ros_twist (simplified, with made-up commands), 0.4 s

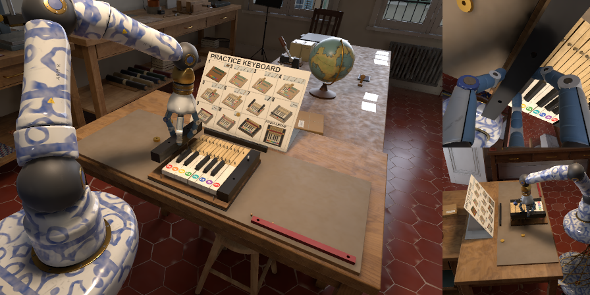R 480 5 104, -7 4 -100, 0 -100 -4, 44, tips 0 -26 148, 27 17 146, -28 17 147. Base. Camera -170 -461 585, 75 37 -55, 47 -88 5

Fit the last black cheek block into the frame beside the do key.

twist: {linear: {x: 0.001, y: 0.001, z: -0.017}, angular: {x: 0.00, y: 0.00, z: 0.00}}
gripper: {position: 0.029}
thumb: {thumb_x: 0.000, thumb_y: 0.000, thumb_z: 0.000}
index: {index_x: 0.000, index_y: 0.000, index_z: 0.000}
middle: {middle_x: 0.000, middle_y: 0.000, middle_z: 0.000}
cmd_vel: {linear: {x: 0.000, y: 0.000}, angular: {z: 0.000}}
